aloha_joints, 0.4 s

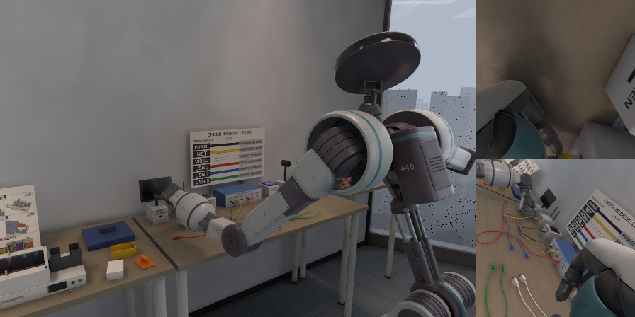R joints 16 75 21 108 107 -68 -42, 588 -493 1091, 15 10 -98, 61 78 17, 9, tips 24 37 133, 26 79 135, 9 54 93. L joints 60 13 5 65 46 -83 135, 940 271 846, 71 -68 -19, 28 2 96, 0, tips 22 -43 153, 24 -70 155, 9 -56 79. Torso joints 480. Base. Camera -472 917 1425, 81 -55 -18, -56 -83 0
[1.054, 0.229, 0.089, 1.127, 0.795, -1.451, 2.353, 0.00, 0.022, -0.043, 0.153, 0.024, -0.070, 0.155, 0.009, -0.056, 0.079, 0.276, 1.307, 0.360, 1.881, 1.866, -1.194, -0.725, 0.08, 0.024, 0.037, 0.133, 0.026, 0.079, 0.135, 0.009, 0.054, 0.093, 0.480, 0.000, 0.000, 0.000]

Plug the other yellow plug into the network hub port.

[1.060, 0.230, 0.089, 1.118, 0.795, -1.449, 2.349, 0.00, 0.024, -0.056, 0.149, 0.026, -0.056, 0.151, 0.009, -0.056, 0.079, 0.276, 1.307, 0.360, 1.881, 1.866, -1.194, -0.725, 0.08, 0.024, 0.037, 0.133, 0.027, 0.079, 0.135, 0.009, 0.054, 0.093, 0.480, 0.000, 0.000, 0.000]
